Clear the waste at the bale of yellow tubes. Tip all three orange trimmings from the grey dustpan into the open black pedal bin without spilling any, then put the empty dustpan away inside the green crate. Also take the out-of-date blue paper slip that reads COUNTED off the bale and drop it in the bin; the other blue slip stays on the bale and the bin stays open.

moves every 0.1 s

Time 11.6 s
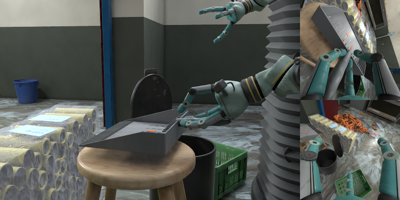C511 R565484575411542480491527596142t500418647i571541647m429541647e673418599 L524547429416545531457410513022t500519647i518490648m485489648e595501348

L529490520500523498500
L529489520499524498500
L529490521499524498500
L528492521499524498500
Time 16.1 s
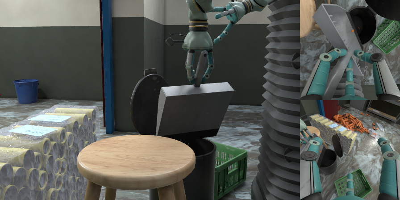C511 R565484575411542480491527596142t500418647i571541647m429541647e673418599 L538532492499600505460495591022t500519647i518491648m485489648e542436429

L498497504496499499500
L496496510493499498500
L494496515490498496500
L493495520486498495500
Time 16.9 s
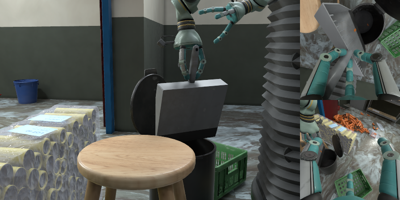C511 R565484575411542480491527596142t500418647i571541647m429541647e674418599 L534530503509598480456522587022t500519647i518492648m485490648e551446452

L498497508493499498500e521522531
hold
L500498500498500500500
L500497499
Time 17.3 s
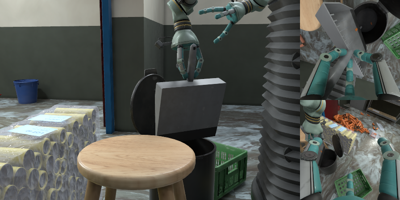C511 R565484575411542480491527596142t500418647i571541647m429541647e673418599 L533530505511596474456529585021t500519647i518492648m485490648e556451460

hold
hold
hold
hold
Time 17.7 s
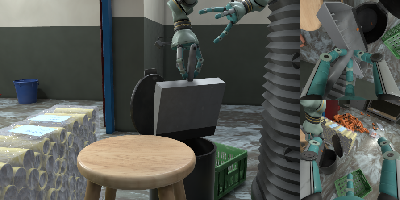C511 R565484575411542480491527596142t500418647i571541647m429541647e674418599 L533530505511596473456529585021t500519647i518492648m485490648e556451460

hold
L502498498
hold
hold
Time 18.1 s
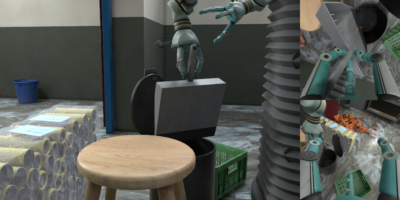C511 R565484575411542480491527596142t500418647i571541647m429541647e674418599 L533530505511596473456529585021t500519647i518492648m485490648e556451460

hold
L504498494
L508499488e490499486
L513500480e483499474
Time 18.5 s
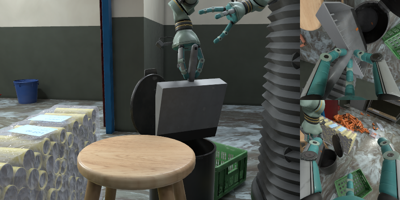C511 R565484575411542480491527596142t500418647i571541647m429541647e674418599 L534530503511596473456529585021t500519647i518492648m485490648e554450457

L517501474
L520503470
L521504470499500500500
L518508474499500500500
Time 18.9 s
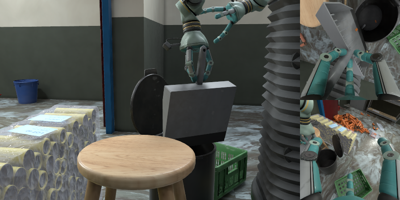C511 R565484575411542480491527596142t500418647i571541647m429541647e674418599 L541532494511596473456528585021t500519647i518492648m485490648e548449445

L513511481
L507512488
L504510494
L500505500499500500500
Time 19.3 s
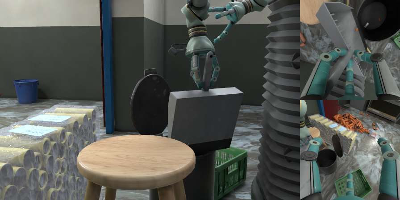C511 R565484575411542480491527596142t500418647i571541647m429541647e674418599 L544536489511596473456529585021t500519647i518492648m485490648e546451441

L498501507498500499500
L494500514497500499500
L492500520496500498500
L490500523496500499500
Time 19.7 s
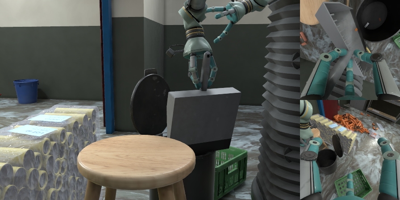C511 R565484575411542480491527596142t500418647i571541647m429541647e674418599 L542536493512595470456532584021t500519647i518492648m485490648e549453447

L490501523496500499500e525521538
L492501519497501499500e525521533
L496501514498500499500e522519527
L498500507
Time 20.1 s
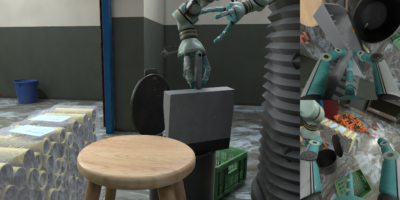C511 R565484575411542480491527596142t500418647i571541647m429541647e673418599 L539537500514593466457537582021t500519647i518492648m485490648e557459459

L500500502500500500500
L501499500
hold
hold
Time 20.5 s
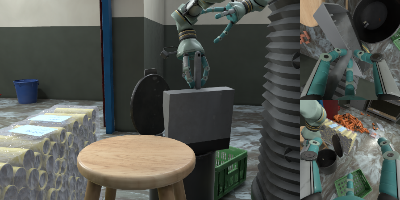C511 R565484575411542480491527596142t500418647i571541647m429541647e673418599 L539537501514593465457538582021t500519647i518492648m486490648e558460461

hold
hold
hold
L502497497502500501500
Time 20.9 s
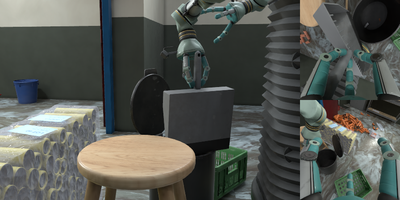C511 R565484575411542480491527596142t500418647i571541647m429541647e673418599 L539537501514593465457538582021t500519647i518492648m486490648e558460461

L503493493504499502500
L505488487507499503500
L507482481510498505500
L509475475513497506500
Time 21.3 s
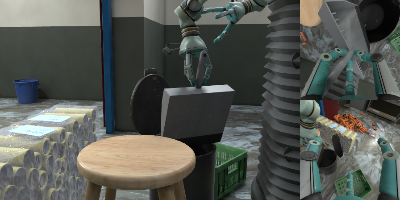C511 R565484575411542480491527596142t500418647i571541647m429541647e673418599 L540534498511595471455530584021t500519647i518493648m485490648e551455450

L511470471516496507500
L511465468517494508500
L511461465518493508500
L510457464518491509500
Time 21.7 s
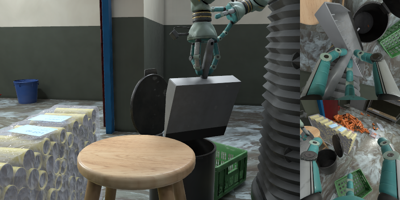C511 R565484575411542480491527596142t500418647i571541647m429541647e674418599 L543523488502600492447508585021t500519647i518493648m486490648e541444425

L508454462518490510500
L504454463518489510500
L500455464517489511500
L493460467517488511500
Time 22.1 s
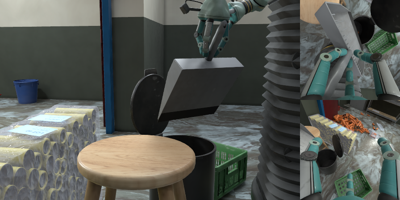C511 R565484575411542480491527596142t500418647i571541647m429541647e674418599 L544508476488598514437482576021t500519647i518493648m486490648e540434400

L487465470516488512500
L479472474515487513500
L472478477514487514500
L466483480514487514500
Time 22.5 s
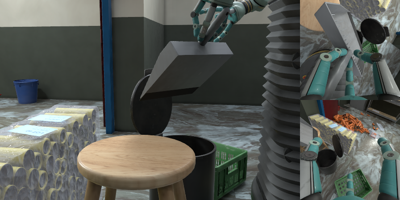C511 R565484575411542480491527596142t500418647i571541647m429541647e674418599 L537497467470591528431459560021t500519647i518493648m486489648e543432381

L462487483513487514500
L460491489512487514500
L458495495511488513500
L455500504510490512500
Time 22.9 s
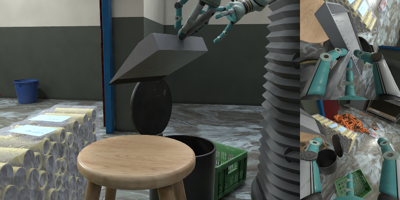C511 R565484575411542480491527596142t500418647i571541647m429541647e674418599 L522494462451580535432440542022t500519647i518493648m486489648e546438372

L452505512509492512500
L450510520507493511500
L449514526506494510500
L448515529506494509500
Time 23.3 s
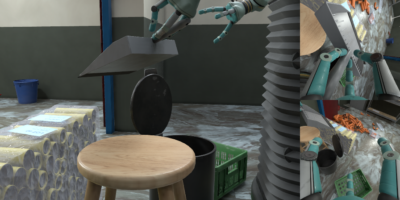C511 R565484575411542480491527596142t500418647i571541647m429541647e674418599 L504497469439570536436429530022t500519647i518492648m486489648e544447377

L447516531506495509500
L447516532505496508500
L447516532504497508500
L447515532504497508500
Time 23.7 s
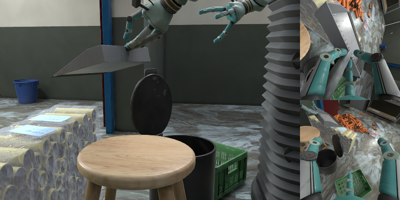C511 R565484575411542480491527596142t500418647i571541647m429541647e674418599 L484503480431563536441422522022t500519647i518492648m486488648e542455391

L447514532504498507500
L448513532504499507500
L450513531503499506500
L456511528502499505500
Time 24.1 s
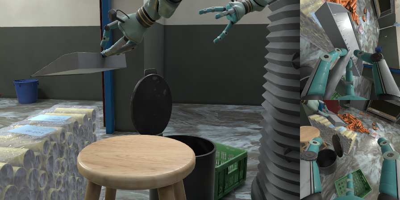C511 R565484575411542480491527596142t500418647i571541647m429541647e674418599 L465509491426556537446417518022t500519647i518492648m486488648e541461408

L463509524502499505500
L473505518
L482503512502500503500
L490499507
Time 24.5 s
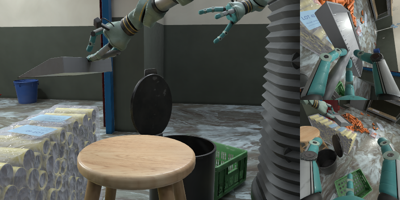C511 R565484575411542480491527596142t500418647i571541647m429541647e674418599 L453512498424553537449415516022t500519647i518492648m486488648e543463424

hold
hold
L501497499500500502500
hold
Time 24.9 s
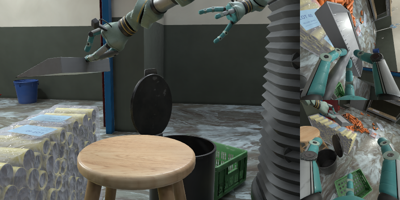C511 R565484575411542480491527596142t500418647i571541647m429541647e674418599 L452512499423552537450415516022t500519647i518492648m486488648e544463427

L501498499501500502500
hold
hold
hold
R501501499e498505501 L502500499e500502503
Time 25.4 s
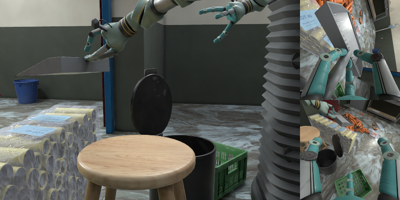C511 R565484575411542480491527596142t500418647i571541647m429541647e674418599 L452512499423551538450414515022t500519647i518492648m486488648e544463427

R501507499e498511501 L502506499e500508503
R501516499e498519501 L502515499e501516503
R501524499e497525502 L501523499e502525505
R501526499e497527502 L501525499e502527505
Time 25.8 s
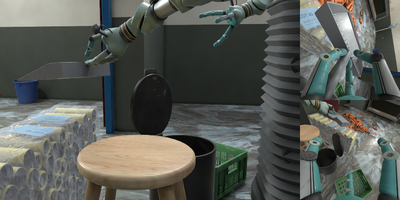C511 R565489575411542480491527596142t500418647i571541647m429541647e673423599 L452518499423551538450415515022t500519647i518492648m486488648e544468427

R501524499e497526502 L501523499e502526504
R501520499e498524501 L501520499e501523503
R501519499e499523500 L501518499e500523502
R501521499e499525500 L501520499e500525502
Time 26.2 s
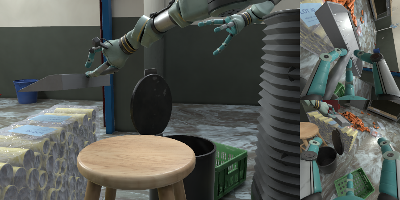C511 R565498575411542480491527596142t500418647i571541647m429541647e673431600 L452527499423551538450414515022t500519647i518492648m486488648e544476428

R501524499e498528501 L501523499e501527502
R501524499e498527501 L501523499e501527503
R501522499e499526501 L501521499e501526502
R501522499e498525501 L502521499e501525502
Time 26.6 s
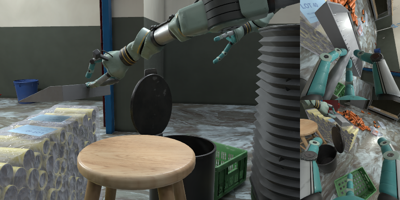C511 R565507575411542480491527596142t500418647i571541647m429541647e673440600 L452535499423551538450414515022t500519647i518492648m486488648e544485428

R501520499e499524501 L501519498e501523502
R500518499e499522501 L501517499e501521502
R500515500e500520500 L501514499e500520501
R501510499e501516499 L501509499e499516500
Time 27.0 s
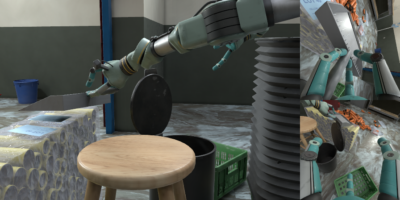C511 R565514575411542480491527596142t500418647i571541647m429541647e673448600 L452543499423551538450414515022t500519647i518492648m486488648e544492427

R501504499 L501503499e499510500
R501499499
hold
hold
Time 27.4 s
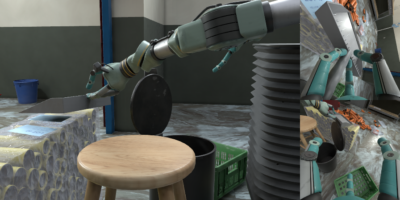C511 R565515575411542480491527596142t500418647i571541647m429541647e674450599 L452544499423551538450414515022t500519647i518492648m486488648e544494427

hold
hold
L500500500501500500500
L499502501502499499500
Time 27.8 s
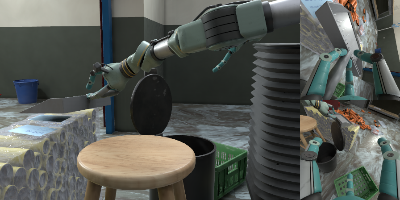C511 R565515575411542480491527596142t500418647i571541647m429541647e674450599 L452544499423552538450415515022t500519647i518492648m486488648e544494427

L497505502503498498500
L496507502504497497500
L496508502503498497500
L497507502503498498500
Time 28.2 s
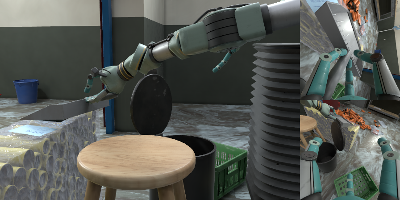C511 R565515575411542480491527596142t500418647i571541647m429541647e674450599 L450548500424554538446417511022t500519647i518492648m486488648e545496432

L499505501
L500504499
L501501498500500500500
L502497499500500499500
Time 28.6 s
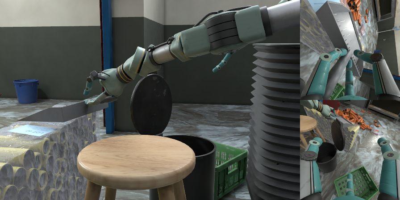C511 R565515575411542480491527596142t500418647i571541647m429541647e674450599 L450549501424554538445417509022t500519647i518492648m486488648e547497436

L502494499499500498500
L503492499499500498500
L503492498499500497500
L503491498499500497500
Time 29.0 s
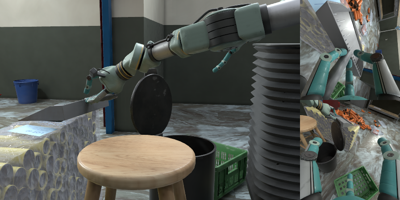C511 R565515575411542480491527596142t500418647i571541647m429541647e674450599 L450548501426556537443419510022t500519647i518492648m486488648e546495436

L503491498498500497500
L503491498498500497500
L503491499498500497500
L503491498499500497500
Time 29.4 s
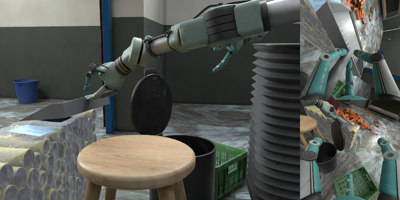C511 R565515575411542480491527596142t500418647i571541647m429541647e674450599 L450545501428560536440421512022t500519647i518492648m486488648e546493436

L504492498499500497500
L504492498
L504492498499500498500
L503492498499500498500
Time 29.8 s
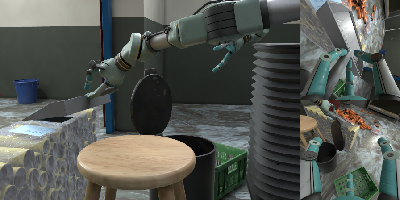C511 R565515575411542480491527596142t500418647i571541647m429541647e674450599 L451543500430563535437423513022t500519647i518492648m486488648e545491436

L503492498499500497500
L504492498499500497500
L504492498499500497500
L504491498498500497500
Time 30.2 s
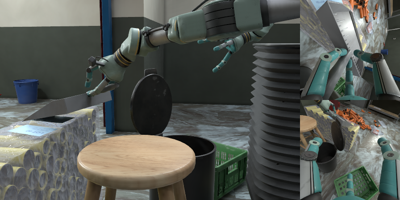C511 R565515575411542480491527596142t500418647i571541647m429541647e674450599 L452541500433566534435426514022t500519647i518492648m486488648e545489436

L504491498498500497500
L504491499
L503494498499500498500
L502496498500500499500
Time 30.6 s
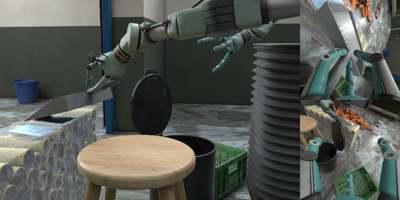C511 R565515575411542480491527596142t500418647i571541647m429541647e674450599 L452540500435568532432428516022t500519647i518492648m486488648e545487436

hold
hold
hold
L503498498
L504498498
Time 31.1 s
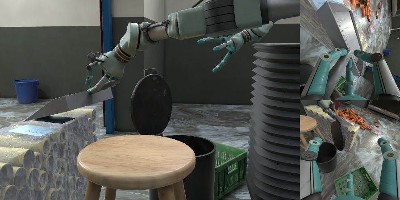C511 R565515575411542480491527596142t500418647i571541647m429541647e674450599 L452540500435569533432428516022t500519647i518492648m486488648e545487436

L504496497
L504494498499500499500
L504493498499500498500
L505492499499500497500
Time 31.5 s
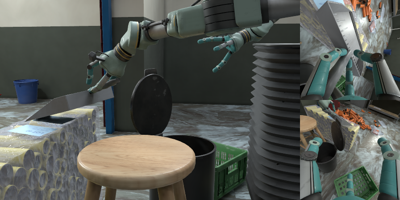C511 R565515575411542480491527596142t500418647i571541647m429541647e674450599 L453539499436569532432429516022t500519647i518492648m486488648e544486435

L505492498499500497500
L505492498499500497500
L504492497499500498500
L504493497499500498500
